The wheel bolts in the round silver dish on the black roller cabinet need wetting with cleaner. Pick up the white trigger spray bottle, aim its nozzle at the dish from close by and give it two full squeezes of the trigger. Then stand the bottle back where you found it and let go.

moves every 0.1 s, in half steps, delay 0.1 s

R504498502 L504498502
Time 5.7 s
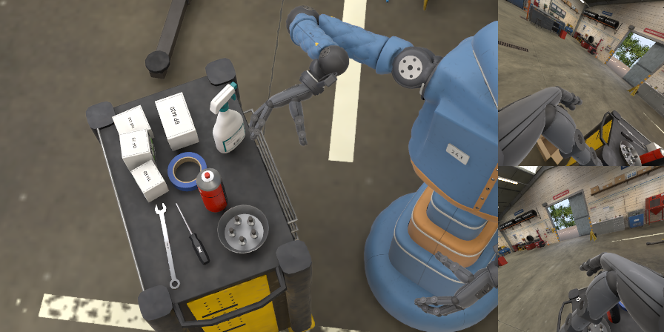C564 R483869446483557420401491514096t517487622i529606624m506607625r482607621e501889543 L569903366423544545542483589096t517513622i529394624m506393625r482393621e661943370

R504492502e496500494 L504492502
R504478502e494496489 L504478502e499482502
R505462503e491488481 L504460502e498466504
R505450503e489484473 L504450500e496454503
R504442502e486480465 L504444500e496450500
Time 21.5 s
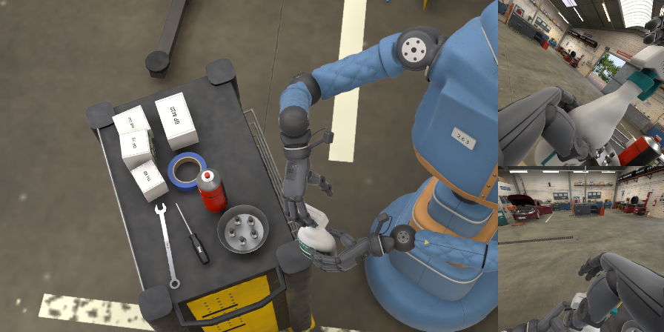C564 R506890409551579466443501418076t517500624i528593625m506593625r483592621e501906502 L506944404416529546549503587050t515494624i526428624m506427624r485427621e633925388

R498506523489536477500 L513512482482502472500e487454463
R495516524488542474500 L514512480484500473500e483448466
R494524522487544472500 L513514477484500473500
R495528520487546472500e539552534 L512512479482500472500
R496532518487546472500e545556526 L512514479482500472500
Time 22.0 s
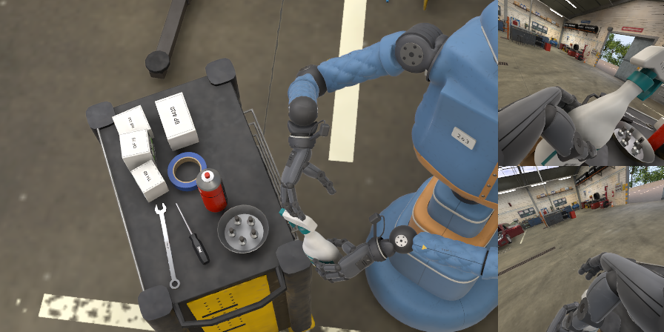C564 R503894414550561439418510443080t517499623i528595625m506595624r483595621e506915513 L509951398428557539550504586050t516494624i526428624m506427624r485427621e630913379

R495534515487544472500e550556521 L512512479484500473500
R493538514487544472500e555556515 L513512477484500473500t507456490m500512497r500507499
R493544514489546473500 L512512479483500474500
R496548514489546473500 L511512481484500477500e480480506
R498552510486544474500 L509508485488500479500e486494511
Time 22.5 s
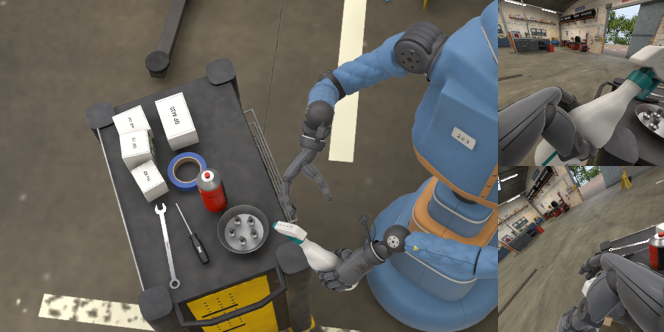C564 R500904417531541414407529480080t517499623i528595625m506595624r483595621e521930519 L512957392446579528551504586049t517494624i526428624m506428624r485428621e623902377

R498556508486544474500 L510504489492500485500e491502509
R498560508487544472500 L506500496495500491500e494504508
R499564506487546472500 L505496498497500496500
R499568502489546473500
R503572499489546473500e589530471
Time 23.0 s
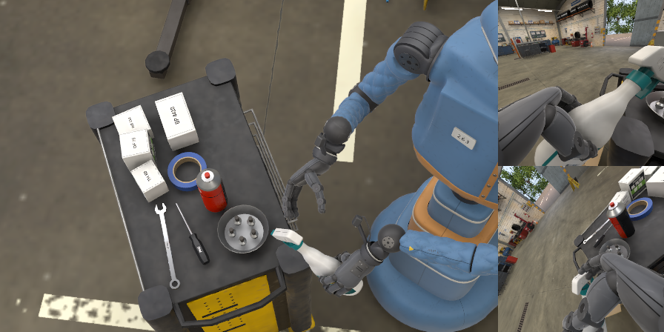C564 R497921419501524403416553513080t517499623i528595625m506595624r483595621e544945516 L513960390455586523552504585049t518494624i526428624m506428624r485428621e621902379

R505574498488544474500e569518486
R505570498489540477500e544510496 L504494500
R505560498490534480500e523504498
R504542500492526485500e511502496
R504524500496516489500e507502494
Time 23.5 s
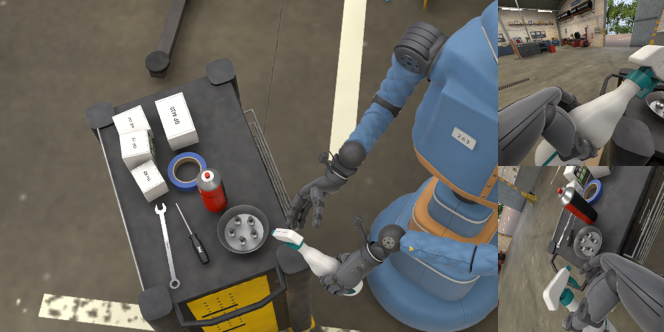C564 R496939418470517406439572533080t517499623i528595625m506595624r483595621e561950513 L513960390455586523552505585049t518494624i526428624m506428624r485428621e621902379

R504510500e501500494
Re497500496
R504496502500500500500
R504496502 Lt503456490m500512496
R503496499
R501498494
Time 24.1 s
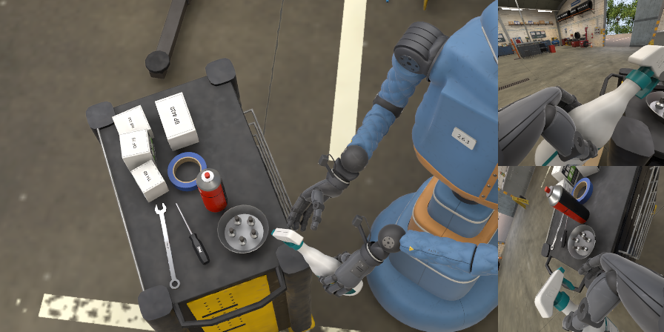C564 R496942418466518408443574535080t517499623i528595625m506595624r483595621e562950513 L513960390455586523552505585049t518494624i526428624m506428624r485428621e621902379

R498500486
R492504474498500499500
R488508464
R486508458499500497500e480496462
R486508460499500497500e478496463
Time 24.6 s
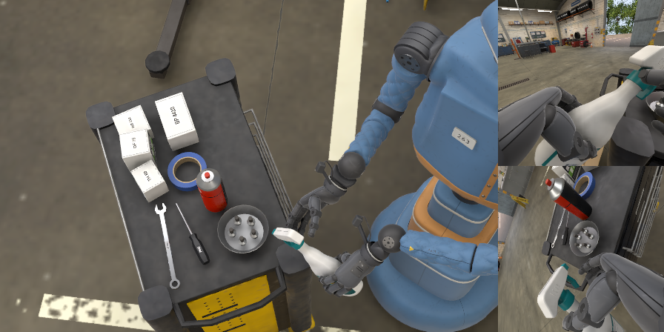C564 R494944412466517407443575534080t517499623i528595625m506595624r483595621e561950508 L513960390455586523552505585049t517494624i526428624m506428624r485428621e621902379

R489506471
R497502483
R501496494498500499500
R503496499
R504498502500500500500
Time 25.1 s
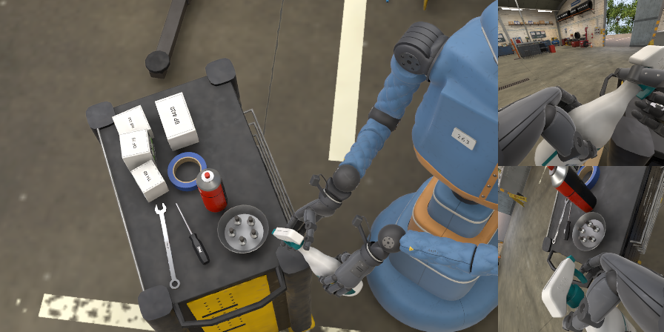C564 R491945405467517407445576534080t517499623i528595625m506595624r483595621e558949502 L513960390455586523552505585049t517494624i526428624m506428624r485428621e621902379

hold
L504492500
R503496499
Rt500507500i500495500m500494500r501493500
R504494500t500513500i499490500m500489500r501488500
R506494501t500514500i499489500m500488500r501487500
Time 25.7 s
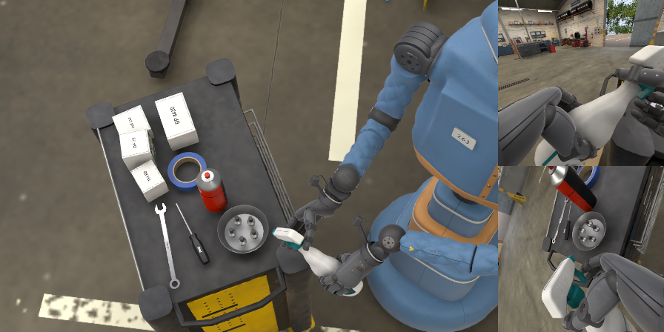C564 R491946405467517407445576534074t517502623i528592625m506592624r483591621e558949502 L513960390455586523552505585049t517494624i526428624m506428624r485428621e621902379

Rt500512500i499489500m500488500r501488500
R504494500t500511500m500488500r501488500
R504494500t500498500i500502500m500488500r501488500
R504494500m500488500r501488500
R506494501t501506500i500496500m500500499r500502500
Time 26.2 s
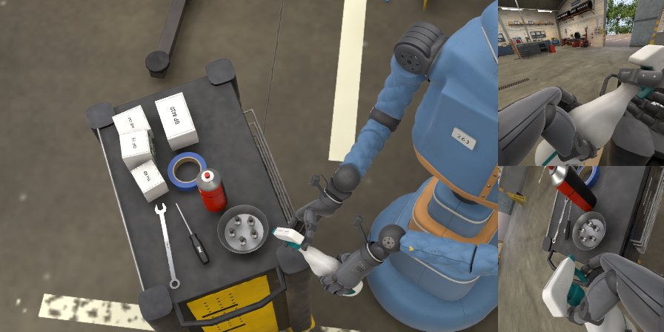C564 R491945405467517407445576534053t516510624i527586625m506574625r485572621e558949501 L513960390454586523552505585049t517494624i526428624m506428624r485428621e621902379

Rt502524497i499486499m500498498
Rt503539491i498477497m500494497r499506500
Rt504540488i498474496m500490497
Rt503537487i498472494m500489497r500499500
Rt502533488i498472494m500491499r501493500
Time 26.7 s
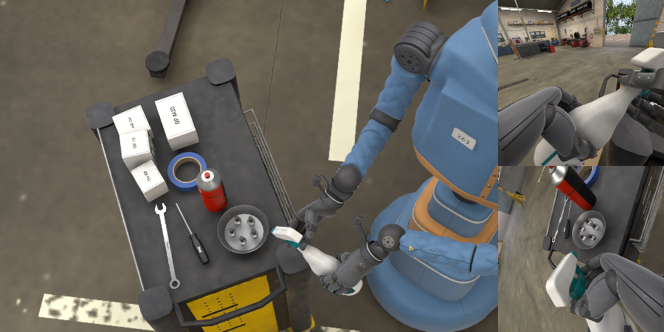C564 R492945404467517407445577533032t518525622i527580625m506564622r485575621e558949501 L512960390454586523552505585049t517494624i526428624m506428624r485428621e621902379

Rt502534487i498471493m500493499
hold
Rr500498500
hold
Rt501519495i499486498m500497499
R498498504t501500500i500499500m500499500
Rt500499500i500501500m500501500r500502500
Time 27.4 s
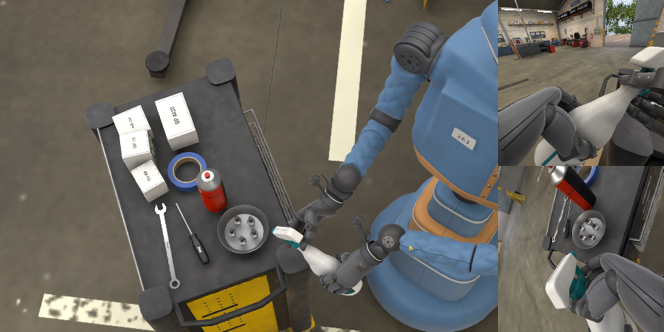C564 R492945404467517407446577533031t517523623i526579625m506562622r486568621e558949501 L512960390454586523552505585049t517494624i526428624m506428624r485428621e621902379

R497498505t500500499i500501500m500502500r500503500
Rt501503499i500499500m500503500r500504500
R500498504t501504500i500499500m500502500r500503500
R501498503t501498500i500504500m500513501r499511500
R501498503t501492500i501510500m500521501r499514500
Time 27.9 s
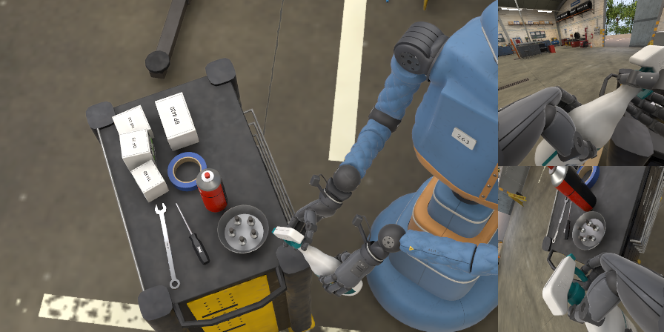C564 R491945405467517407445576534046t516514623i527585625m506567623r485571621e558949501 L513960390454586523552505585049t517494624i526428624m506428624r485428621e621902379

R501498503t501487500i501515500m500523501r499515500
Rt501487500i501510500m500524499r499511500
Rt500495500i500501500m500509500
Ri499495500m500499500
Rt500502500i499494500
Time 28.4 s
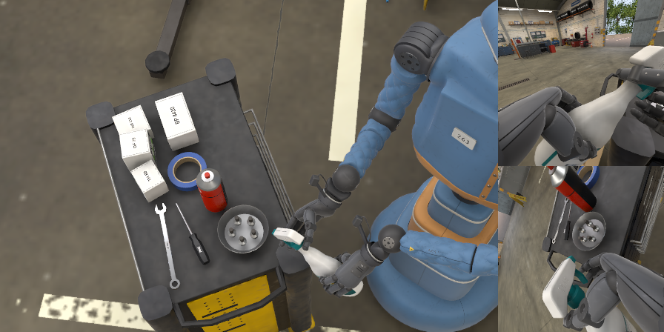C564 R491945405466517407445576534080t517501623i528599625m506596624r484590621e558949502 L513960389455586523552505585049t517494624i526428624m506428624r485428621e621902379

Rt500502500i500495499
Rt500507500m500496500r501494500
R504496500t500512500i499494500m500491500r501489500
R504494500t500513500i499489500m500488500r501488500
R506494501t500512500i499486500m500488500r501488500
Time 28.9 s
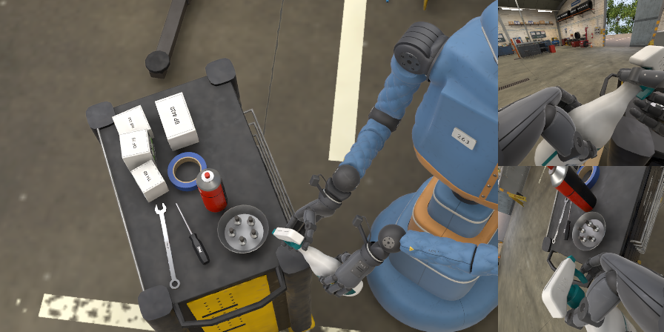C564 R491946405467517407445576534065t517508623i528590624m506588624r484585621e558949502 L513960390455586523552505585049t517494624i526428624m506428624r485428621e621902379

R506494501t500498500i500500501m500488500r501488500
R504494500i500502500m500488500r501488500
R505494498m500488500r500495500
R504494500t501515499i499491499m500499499r499506500
R504494500t502533494i498480498m500497498r499507500
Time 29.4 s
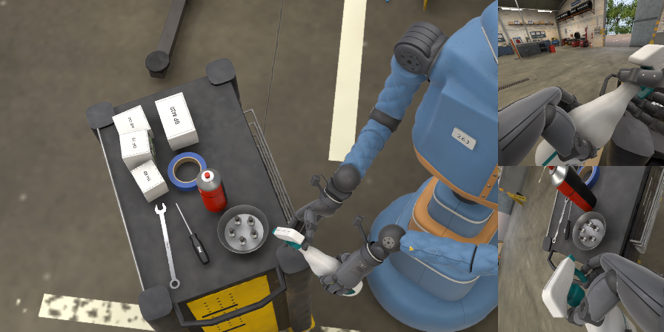C564 R492945405467517407445576534052t517510623i527587625m506570625r486567621e558949501 L513960390454586523552505585049t517494624i526428624m506428624r485428621e621902379

Rt504544487i498474496m500493496r500504500
Rt504538488i498474496m500491497
Rt503535487i498472494m500491498r500496500
Ri498471494m500493499r501493500
Rt503534487i498471493
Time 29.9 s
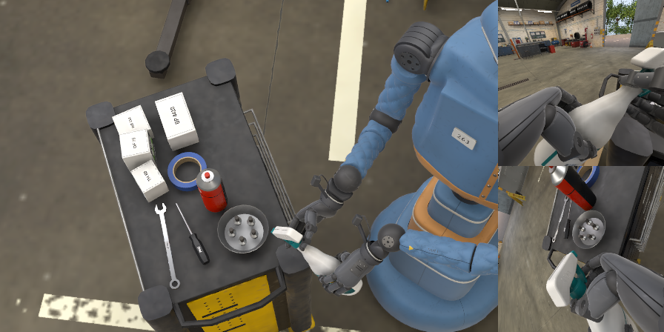C564 R492945404467517407445577533030t518525622i527580624m506563622r485573621e558949500 L512960390454586523552505585049t517494624i526428624m506428624r485428621e621902379

hold
hold
hold
R501496507t501519495i499486498m500497499
Rt500501500i500500501m500499500
R501496507t500499500i500501500m500501500r500501500
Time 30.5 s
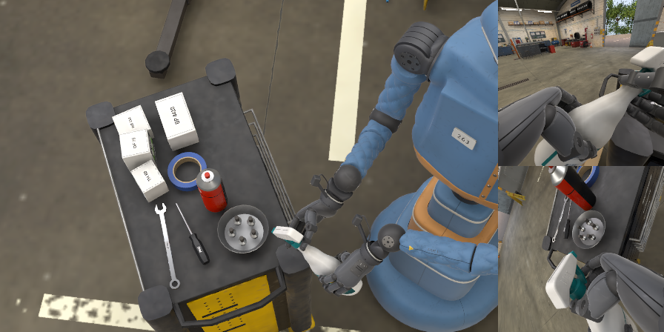C564 R492944404467517407446577533031t517523623i526579624m506562622r486567621e558949501 L512960390454586523552505585049t517494624i526428624m506428624r485428621e621902379

R501496507t500500499i500501500m500502500r500503500
Rt501503499i500499499m500502500r500504500
R504496506t501503500i500499500m500502500r500504500 Lt506455490i498521494
R504496506t502497500i500504500m500513500r499512500
R504494506t502491500i501510500m500520501r499516500
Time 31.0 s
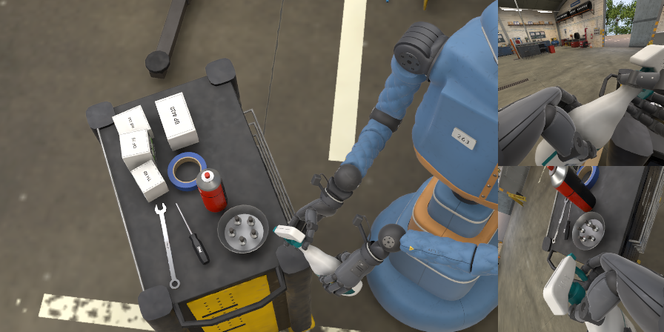C564 R492945405467517407445576534045t516515623i527586625m506567623r485572621e559950501 L513960390454586523552505585049t516494624i526428624m506428624r485428621e621902379

R506494511t502486500i501514500m500528500r498517500
R508494517t501487500i501512500m500524499
R512492526t499495500i500502500e498500523
R517486534502498501500t499500500i500495500m500499500
R515474538502492505500t499502500i499493500m500492501
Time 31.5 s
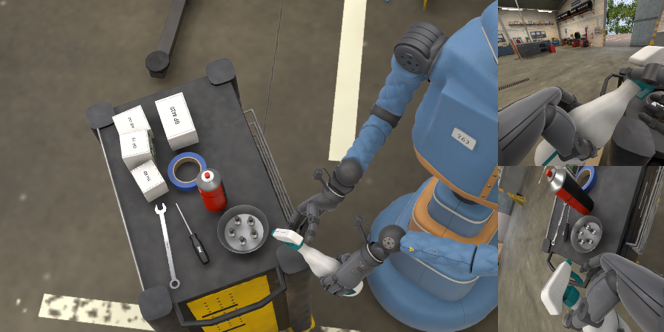C564 R494944410467517407445576534081t517501624i528599625m506599623r484590621e559950505 L513960389455586523552505585050t518494624i526428625m506428624r485428621e621902379

R513460537504484511500i500495500
R509440528508474517500t500501500i500496500
R505422518509466522500i500496500m500498501e423474541
R505412509511458527500e404462539
R505408504512454530500e399452532
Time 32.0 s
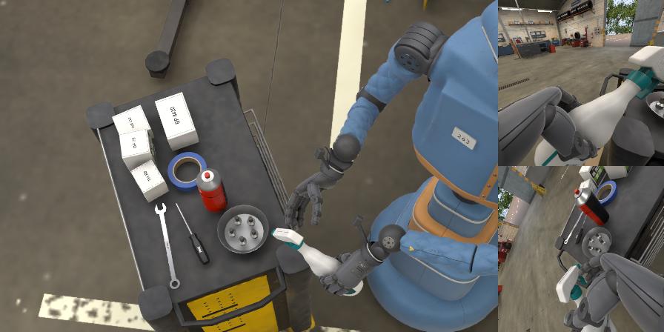C564 R496929417485520403428565524071t517503624i528591625m506591624r484590621e550947516 L513960390455586523552505585050t518494624i526428625m506428624r485428621e621902379

R506410501514454531500e400446526
R507414499514454531500e402438520
R511418496512452530500e410432517 L504488502503500504500
R511422496513452528500 L504482506505500509500e512516499
R513428495513454528500 L504476511510500516500e523530498
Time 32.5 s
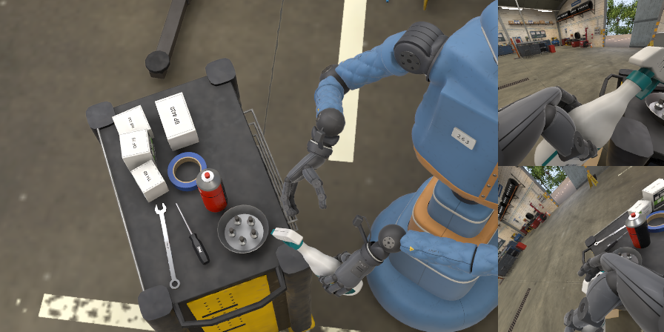C564 R498907417520533408408540494070t517503624i528590625m506590625r484590621e523931523 L512959390453585524552504585050t518494624i526428625m506428624r485428621e622902379

R515432492512454530500 L502470514514500522500e526532497
R517438488512454530500 L500464518518500528500t504456490m500513496e527528495
R515440487512454530500 L499460522520500532500
R515446487514452531500 L498460523520500534500
R515448487514452531500 L498460523520500534500
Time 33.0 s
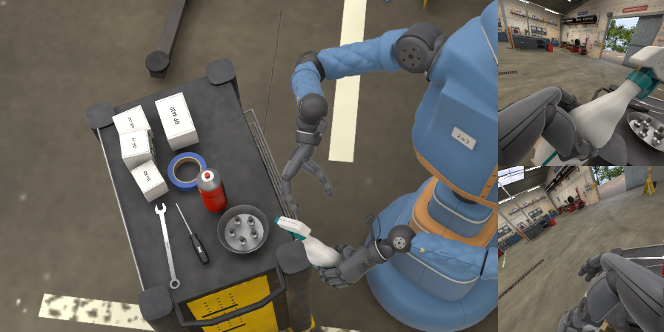C564 R502891414544553428411517458070t517503624i528590625m506590625r484590621e506912523 L511951395435568535551504586050t517494624i526428625m506428624r485428621e629910378

R514452484513454528500 L498462523520500534500
R515458483513454528500 L498462523520500534500
R516464481512454530500 L497462525522500533500
R514472480511458529500 L497460525522500533500e512542536
R510484483509466522500 L498464523519500531500
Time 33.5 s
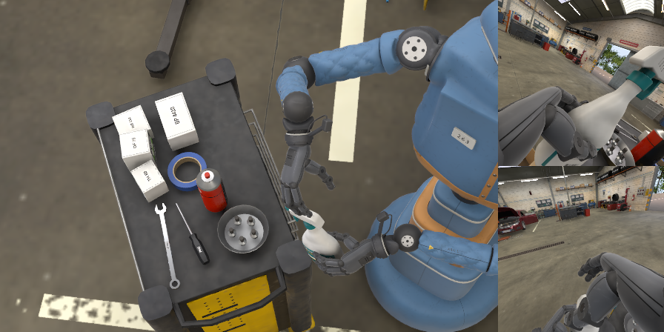C564 R505881411552574458435503424070t517503624i528590625m506590625r484590621e498899510 L508941401419538545549503587050t517494624i526428625m506428624r485428621e635923384

R508494488508474517500 L500470520514500526500
R507502494504486511500 L499478515511500519500
R505506498500494504500 L500484509508500511500
R504504500 L502486505
L504488502501500503500
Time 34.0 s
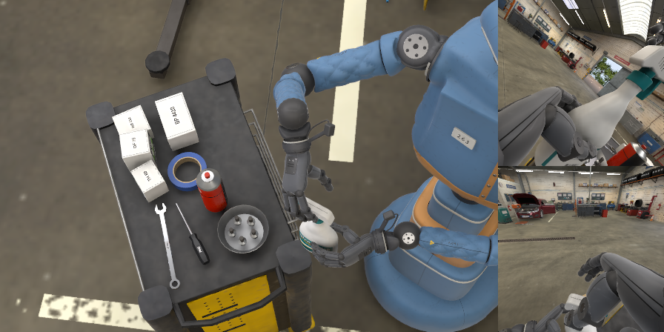C564 R506882409549582470448500415070t517503624i528590625m506590625r484590621e497895502 L507936405414518548549502587050t517494624i526428625m506428624r485428621e637931394

hold
hold
hold
hold
R505498503
L504494500
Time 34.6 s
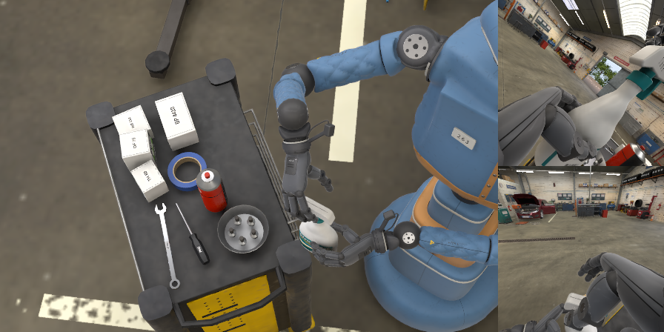C564 R506882408549581470448500415070t517503624i528590625m506590625r484590621e497896502 L507935405414518548549503587050t516494624i526428625m506428624r485428621e637932394

hold
R504496502
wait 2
R504502500t500505500i500496500m500495500r500496500
R504510500
R506520501t500505500i500496500m500495500r500496500
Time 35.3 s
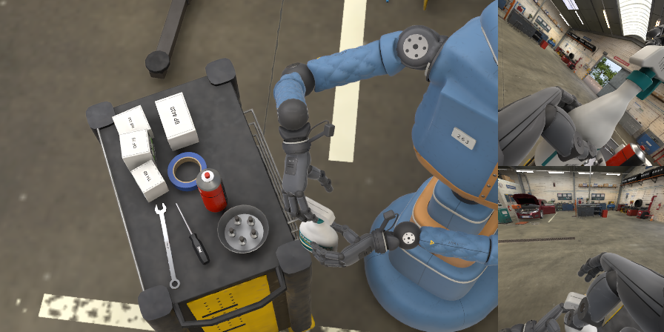C564 R506883409549581470448500415066t517505624i527588625m506588625r484589621e497896503 L507935405414518548549503587050t516494624i526428625m506428624r485428621e637932394

R506530501t500505500i500495500m500495500r500496500
R505534498499500502500t500505500m500495500r500496500
R505532498t500505500i500495500m500495500r500495500
R505524498t500504500i500495500m500495500r500495500
R504514500t500504500i500495500m500494500r500495500
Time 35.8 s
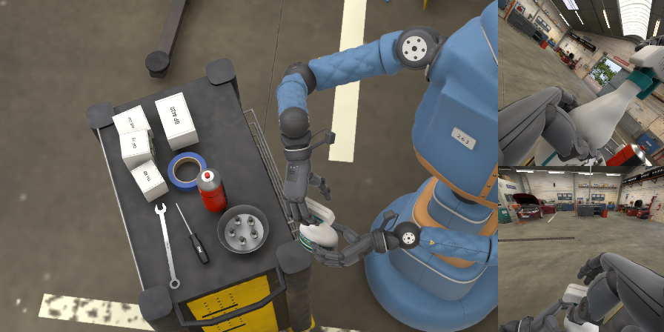C564 R506892408549582469448499415052t517513624i527581625m506580625r484582621e498900506 L507935405414518548549503587050t516494624i526428625m506428624r485428621e637932394

R504506500t500504500i500495500m500494500r500495500
Rt500504500i500495500m500494500r500495500
Rt500504500i500495500m500494500r500495500
Rt500504500i499495500m500494500r501494500
Rt500504500i499495500m500494500r501494500
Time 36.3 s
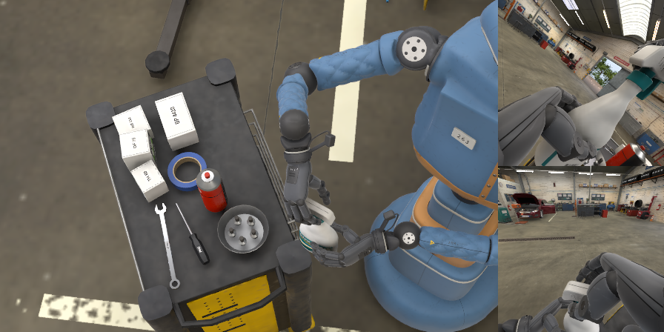C564 R506893408549582469448499415038t517518624i526574625m506571625r485574621e499901507 L507935405414518548549503587050t516494624i526428625m506428624r485428621e637932394

Rt500504500i499495500m500494500r501494500 Lt506455490m500513495
Rt500504500i499494500m500494500r501494500
Rt500504500i499494500m500494500r501494500
Rt500504500i499494500m500499499r501494499
Rt500505500i499494500m500501499r501494499
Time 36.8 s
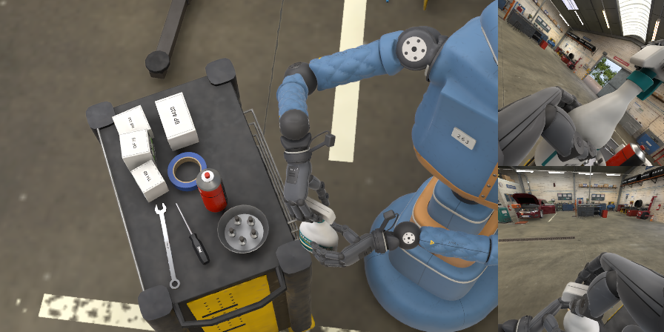C564 R506893408549582469448499415024t517524624i525565625m506563625r486565621e499901507 L507935405414518548549503587049t516494624i526428625m506428624r485428621e637932394

Rt500505500i499494500r501494500
Rt500507498i500495498m500496499r500495500
Rt502522493i499487495m500492498r500497499
Rt504536485i498480491m500488496r500494498
Rt505539482i498478490m500488495r500494498 Lt508455490r500507498
Rt505539483i498477490m500487495
